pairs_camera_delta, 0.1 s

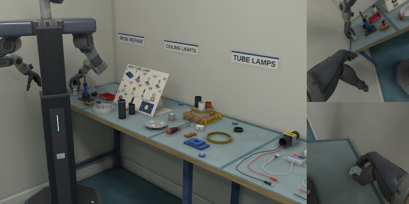R -604 -95 2925, 0 95 31, -98 -6 21, 22, tips 15 28 124, 23 66 125, 6 65 125, -10 40 62, -21 39 56. L -806 -101 2563, 0 95 31, -51 27 -81, 96, tips 15 12 123, 21 -106 124, 4 -106 125, -13 -107 122, -28 -104 102. Base. Camera 858, 0 -95 -31

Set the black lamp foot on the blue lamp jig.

R: position x=+0 y=+0 z=+0 grip=-15 thumb thumb_x=+3 thumb_y=+28 thumb_z=-10 index index_x=-2 index_y=-15 index_z=-5 middle middle_x=-1 middle_y=-14 middle_z=-6 ring ring_x=+0 ring_y=+0 ring_z=-3 little little_x=+0 little_y=+1 little_z=-1 | L: position x=+0 y=+0 z=+0 | base forward=+0 left=+0 turn_left=+0.0
